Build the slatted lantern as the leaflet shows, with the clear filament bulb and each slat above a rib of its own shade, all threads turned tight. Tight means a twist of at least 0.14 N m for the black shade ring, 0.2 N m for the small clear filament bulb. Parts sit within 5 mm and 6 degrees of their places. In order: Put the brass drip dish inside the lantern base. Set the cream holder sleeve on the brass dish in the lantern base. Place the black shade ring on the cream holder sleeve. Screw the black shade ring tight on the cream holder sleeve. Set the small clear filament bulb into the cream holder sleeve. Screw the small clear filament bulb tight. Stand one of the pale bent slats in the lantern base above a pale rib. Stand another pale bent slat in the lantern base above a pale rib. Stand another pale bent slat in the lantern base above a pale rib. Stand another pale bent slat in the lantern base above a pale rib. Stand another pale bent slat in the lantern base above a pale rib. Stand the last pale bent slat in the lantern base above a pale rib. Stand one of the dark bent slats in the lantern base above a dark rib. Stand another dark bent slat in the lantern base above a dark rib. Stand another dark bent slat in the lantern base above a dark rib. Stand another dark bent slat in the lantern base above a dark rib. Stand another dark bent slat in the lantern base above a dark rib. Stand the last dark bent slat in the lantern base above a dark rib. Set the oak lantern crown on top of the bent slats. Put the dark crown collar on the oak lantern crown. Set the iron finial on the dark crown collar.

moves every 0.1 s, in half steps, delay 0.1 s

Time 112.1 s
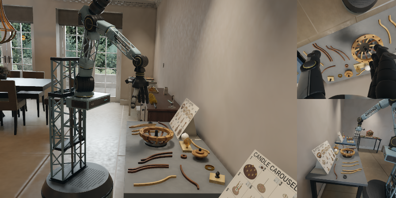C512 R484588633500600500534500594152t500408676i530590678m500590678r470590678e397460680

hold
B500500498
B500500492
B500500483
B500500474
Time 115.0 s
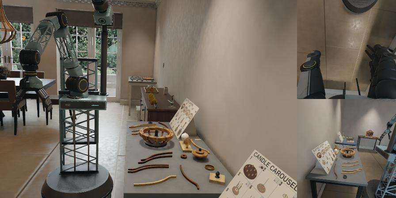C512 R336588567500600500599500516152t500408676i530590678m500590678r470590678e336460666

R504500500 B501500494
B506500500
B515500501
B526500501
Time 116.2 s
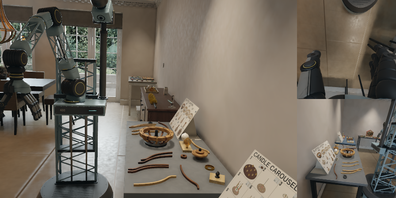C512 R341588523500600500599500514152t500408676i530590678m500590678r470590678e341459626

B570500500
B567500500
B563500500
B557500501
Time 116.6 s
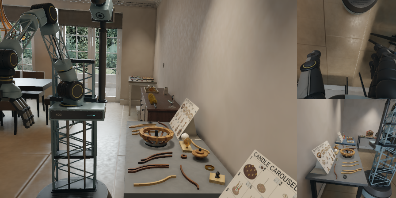C512 R345588494500600500599500514152t500408676i530590678m500590678r470590678e345460597

B549500501
B541500500
B532500500
B522500500
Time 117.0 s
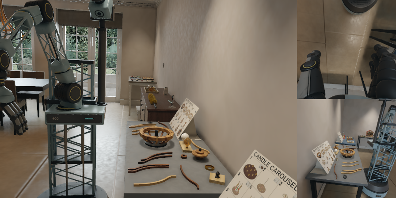C512 R348588475500600500599500514152t500408676i530590678m500590678r470590678e349460575

B511500500
B503500502
B500500507
B500500514
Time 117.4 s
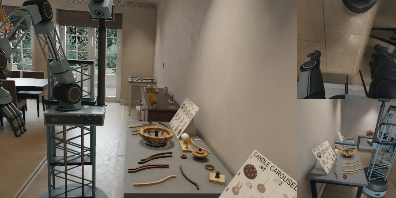C512 R350588471500600500599500515152t500408676i530590678m500590678r470590678e350460569

B500500522
R502500500 B500500529
B500500536
B500500543
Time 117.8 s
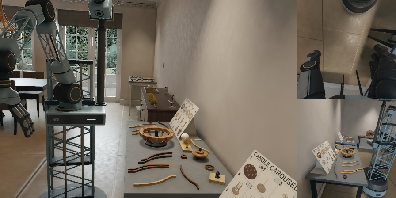C512 R361588469500600500598500521152t500408676i530590678m500590678r470590678e353460568

R502500500 B500500549
B500500555
B500500560
B500500565
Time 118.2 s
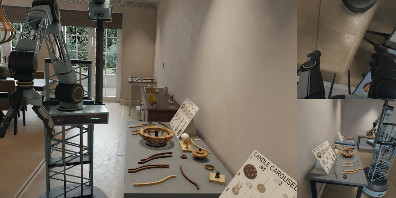C512 R385588470500600500593500536152t500408676i530590678m500590678r470590678e362460567

B500500569
R502500500 B500500573
B500500576
B500500579
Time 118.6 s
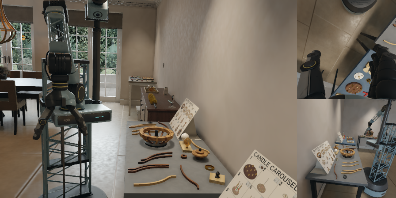C512 R417588476500600500584500554152t500408676i530590678m500590678r470590678e374460566

B500500581
B500500582
B500500582
B500500582
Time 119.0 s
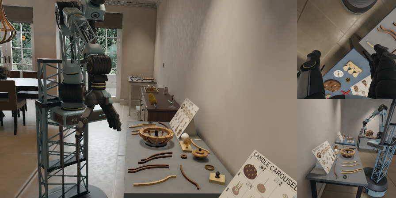C512 R452588492500600500569500572152t500408676i530590678m500590678r470590678e389460569

B500500581
B500500580
B500500578
B500500575
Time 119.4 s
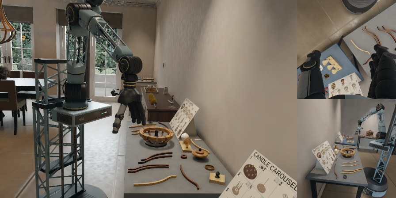C512 R482588515500600500550500587152t500408676i530590678m500590678r470590678e402460576

B500500571
B500500567
B500500563
B500500558
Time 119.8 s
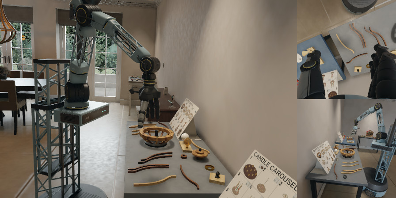C512 R502588541500600500531500595152t500408676i530590678m500590678r470590678e413460584

B500500553
R498500498 B500500546
B500500540
B500500533
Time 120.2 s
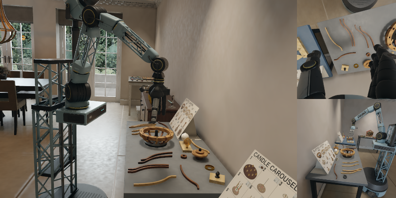C512 R514588561500600500517500599152t500408676i530590678m500590678r470590678e419460591

B500500526
B500500519
R500500498 B500500512
R498500496
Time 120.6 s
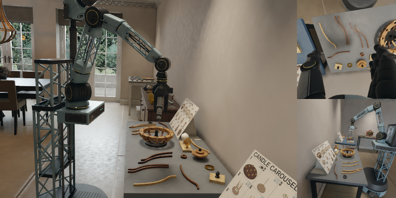C512 R518588572500600500510500600152t500408676i530590678m500590678r470590678e422460596

hold
hold
hold
hold
Ri500503499r500503499
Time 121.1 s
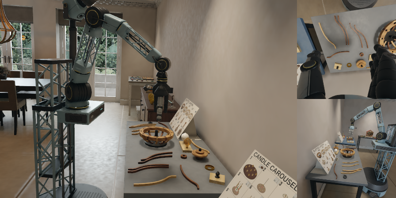C512 R518588572500600500509500600152t500408676i530590678m500590678r470590678e422460596

Ri500513494r500513494
Ri500520490r500520490
Ri500528483r500528483
Ri500522485r500522485
Ri500512491r500512491
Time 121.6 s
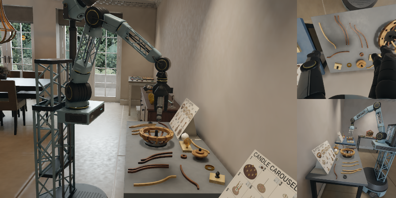C512 R518588572500600500509500600152t500407676i530610668m500590678r470610668e422460596

Ri500506495r500506495
Ri500503497r500503497
hold
R504492500t500504500m500496500
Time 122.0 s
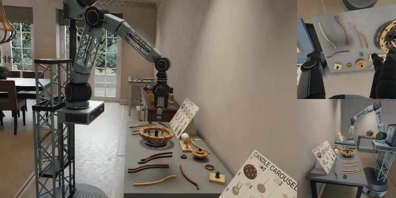C512 R518588572500600500509500600152t500407676i530622659m500590678r470622659e422460596

R510480500500502500500t500507500m500493500
R526474501500506500500t500510500m500490500
R546476503500508500500t500510499m500490499
R560488504500510500500t500510499m500490499
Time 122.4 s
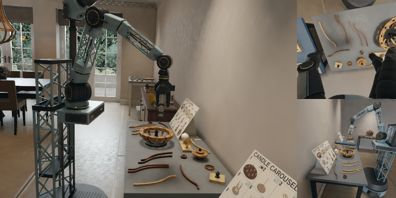C512 R522584572500600500512500599142t500416676i530621660m500581679r470621660e423460596

R566500504500510500500t500508500m500490500
R564510504500510500500t500507500m500490500
R562518502500510500500t500506500m500489500
R560524502500510498500t500507500m500489500
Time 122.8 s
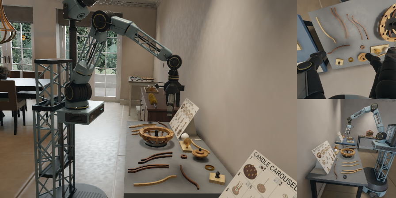C512 R535584573499600500520500598119t500426676i530621660m500568678r470621660e432464593

R558530502500510498500t500507500m500489500
R556534504500510498500t500508499m500489500
R554538504500510498500t500508500m500488500
R552538502498510498500t500509499m500488497
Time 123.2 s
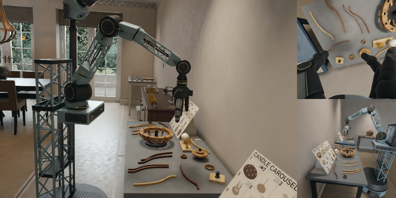C512 R548591573500600501527500596098t500434676i530621660m500555678r470621660e444471589

R550540502498510500500t500509500m500488492
R548542503500510500500t500509500m500491491
R546546503500510498500t500509500m500495492
R546546503500510498500t500509500m500497494
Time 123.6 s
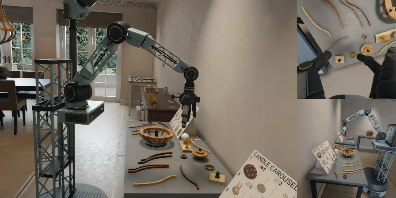C512 R558600574499600500534500594074t500443676i530621660m500540670r470621660e455479588

R546546505500510498500t500510496
R544548501500510498500t500511490
R542550501500510498500t500509492m500499500
R542550503498510498500t500505502i500502498m500492498r500502498
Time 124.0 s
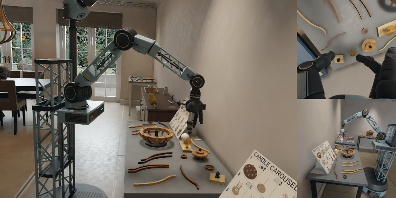C512 R568610574500600500541500591059t500456670i530621660m500538665r470621660e464487587

R540552503498510498500t500499500i500504496m500501500r500504496
R538552503500510498500t500502495i500504496m500501500r500504496
R538552501500510498500t500505496i500503498m500496499r500503498
R538552503500508500500t500500496i500504496m500502500r500504496
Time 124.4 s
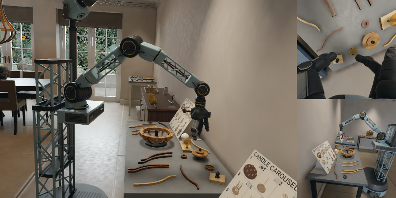C512 R576621575500600500548500588054t500459667i530620661m500536665r470620661e473497587

R536554503500508500500t500499498i500504496r500504496
R536554501500508498500t500499497m500504501
R534556503500508498500
R534554503500508498500
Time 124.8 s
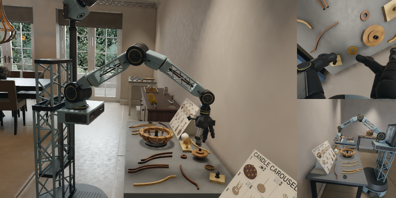C512 R584632575500600500553500585054t500461663i530624657m500537665r470624657e482508587

R534556501498508498500
R534556501498508498500
R532558503500508500500
R530558501500508500500
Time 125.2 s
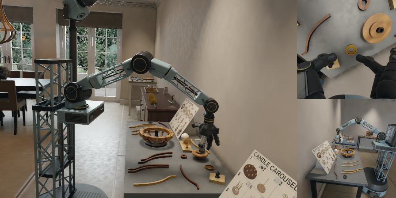C512 R591644575500600500558500581054t500460663i530625657m500538665r470625657e489519588

R530558501500508498500
R528552503500506498500
R524548501500506498500
R516536500
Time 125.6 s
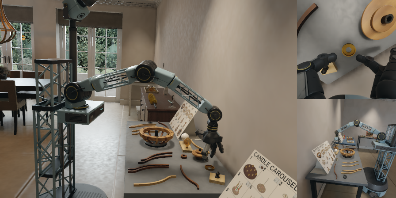C512 R598655576500600500563500578054t500460663i530625657m500538665r470625657e495532589

R510522502
R506510502
hold
R500502500
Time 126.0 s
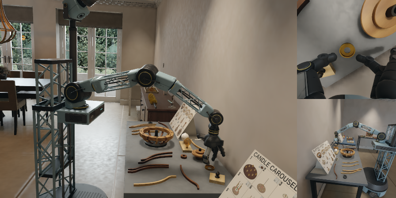C512 R600660576500600500564500577054t500460663i530625657m500538665r470625657e498538590

hold
hold
R500502500
R502510504
R502522508498500500500
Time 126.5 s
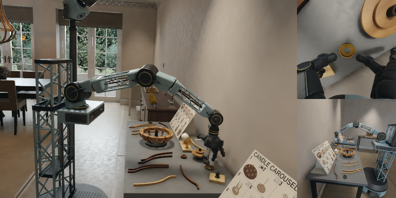C512 R600660576500600500563500577054t500460663i530625657m500538665r470625657e498538590

R500532506
R500536504
R498530500
R500522500
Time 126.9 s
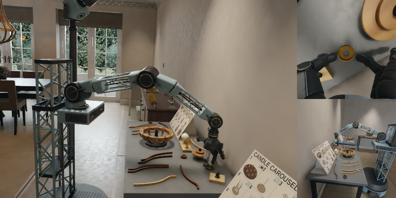C512 R600666577500600499563501577054t500460663i530625657m500538665r470625657e499542591

R500508500
hold
hold
Rt500501499m500498499
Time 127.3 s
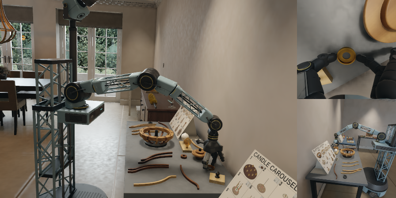C512 R600669577500600499563500577055t500460663i530625657m500538665r470625657e500543591

Rt500505498i500496504m500492498r500496504
Rt500508497i500493506m500487496r500493506
Rt500509497i500493506m500487496r500493506
Rt500506498i500492506m500491497r500492506
Rt500502500i500492506m500498500r500492506
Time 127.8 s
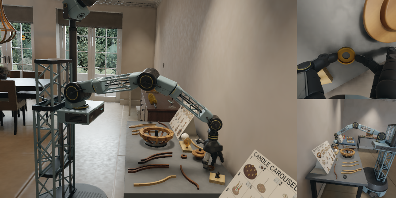C512 R600668577501600499563500577046t500464661i530618662m500533663r470618662e500543591

Ri500492506m500500501r500492506
hold
Ri500498501r500498501
R500504500i500501499r500501499
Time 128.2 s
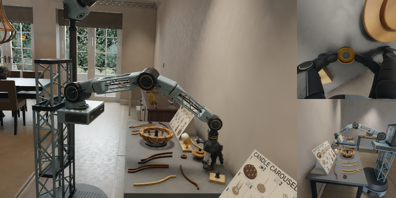C512 R600668577501600499563500577047t500463661i530610668m500533663r470610668e500543591

R500494500
R498478498
R490452492t500502498m500497498
R478428489t500502497m500496497e477440483
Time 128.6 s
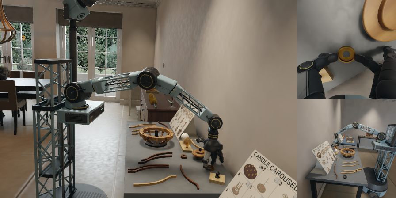C512 R600666577500600499563500577046t500464661i530611667m500533664r470611667e499541591

R460414503t500502498i500498501m500496497r500498501e463414481
R445408524t500498498i500514489m500504499r500514489
R430414550t500501499i500514489m500502499r500514489
R430432562t500502499m500498499
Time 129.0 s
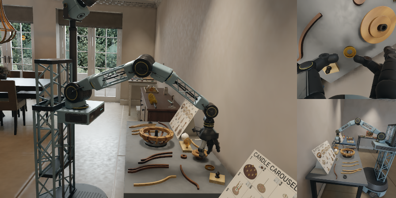C512 R590648579501600499564500577043t500465658i530617663m500531661r470617663e492524588

R457466541m500494499
Rt500505500
Rt500503499m500498499
Rt500505498i500496504m500494497r500496504
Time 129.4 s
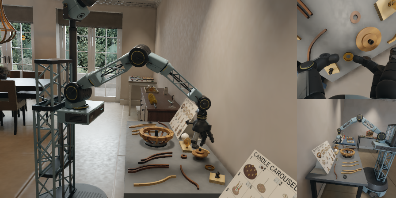C512 R583642586501600499564500577035t500469658i530624657m500527660r470624657e485510592

Rt500502500i500501500m500499500r500501500
Rt500499500i500500499m500499500r500500499
R500500500t500499501m500501502
Rt500500501m500500501r500501499
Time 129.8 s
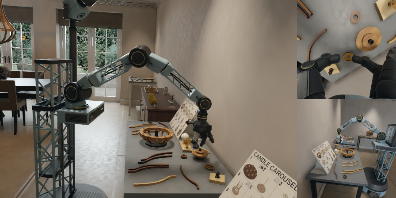C512 R583642586500600499564500577031t500470658i530622659m500525659r470622659e485510592

Rt500503499i500502499m500495499r500502499
Rt500502500m500501500r500503497
Ri500505496m500501500r500503497
Rm500504501
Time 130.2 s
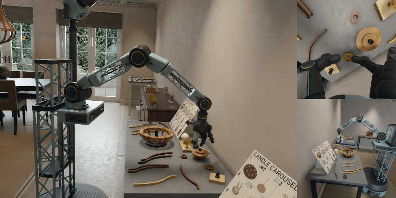C512 R583641586500600499564500577029t500472658i530622659m500524659r470622659e485510592

R506494496t500496500m500506500
R516490490t500492500m500508500r500501499
R533506479t500490504m500510504
R549534470t500492504i500502498m500509505
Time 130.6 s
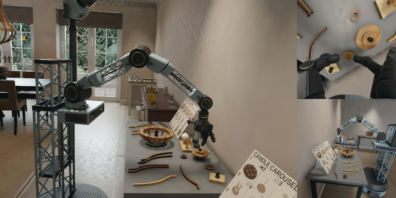C512 R585640584500600499563500577040t500467658i530623658m500531660r470624657e486511591

R557566470
R557582474500500500500
R543574481m500501501
R528554487
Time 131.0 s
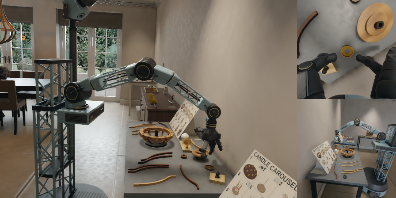C512 R597654579499600500563501577054t500461662i530623659m500538665r470625657e494528590

R514530494
R508516498t500499500
R504508500t500499501
R502502500
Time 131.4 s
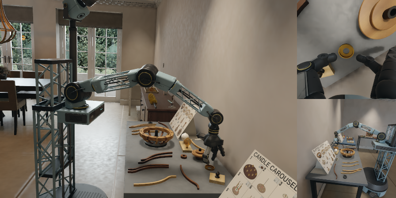C512 R600660577500600499564501577054t500461662i530623659m500538665r470625657e498538589

R500500500
hold
hold
hold
R500510500
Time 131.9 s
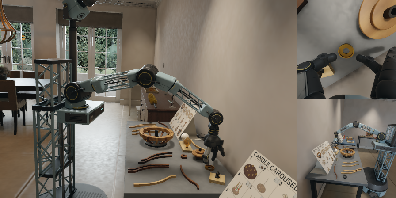C512 R600660577500600499564501577055t500460663i530623659m500538665r470625657e498538589

R502524500
R502534500
R500536500
R498530500
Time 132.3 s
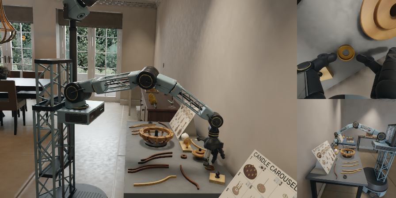C512 R600665577500600499564501577055t500460663i530623659m500538665r470625657e499541589

R500520500
R500510502
hold
hold
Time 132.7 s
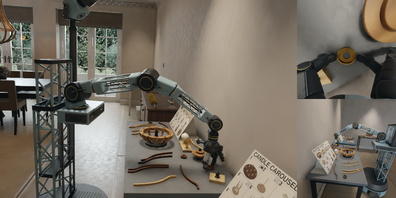C512 R600669577500600499564501577055t500460663i530623659m500538665r470625657e499544589

hold
Rt500501499i500502498m500499499
Rt500504495m500495495
Rt500502498m500492495
Rt500500501m500499500
Rt500502501i500501499m500497502r500496503
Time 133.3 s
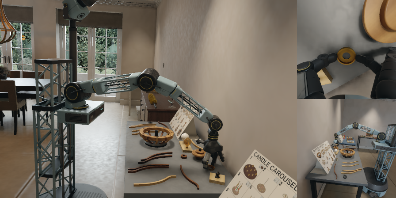C512 R600669577500600499563501577050t500462661i530622659m500535662r470625657e499544589

Ri500499501m500498502r500494505
Rt500504498i500498502m500496499r500494505
Ri500498502r500495504
Ri500498502r500495504
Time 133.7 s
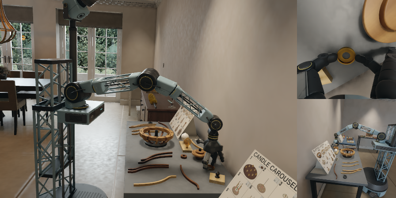C512 R600669577500600499564500577049t500462661i530620661m500535663r470620661e499544589

Rr500495504
R500494500r500496503
R500482500r500497502
R492462508m500497498
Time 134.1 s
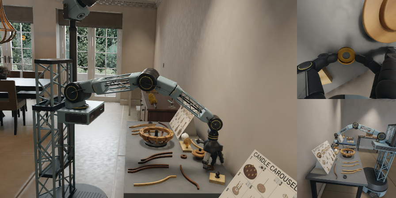C512 R600669577500600499564501577048t500463660i530618663m500534663r470615665e499543589

R483444523t500502499i500499501m500497498r500498501
R471428545t500503499i500498501m500496498r500497502
R462422567i500497502m500495498r500496503
R455424583t500504498i500497502m500494497r500495503
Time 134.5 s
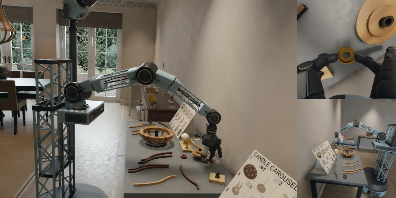C512 R597658582500600499564500577047t500464660i530617664m500533662r470611667e496532591

R447432594t500505498i500493505m500493497r500495503
R443444600i500492505m500492497r500494503
R439454604t500506498i500493505m500491497r500494503
R435462602i500494504m500490496r500494503
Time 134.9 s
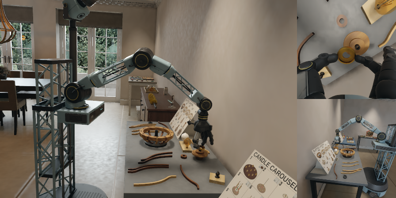C512 R586644601501600499564500577047t500464660i530610668m500533662r470605671e489512600

R431470602t500507497i500493504m500489496r500494503
R425476602i500496502r500495503
R421480600i500496502r500496503
R419484597i500496502r500497502
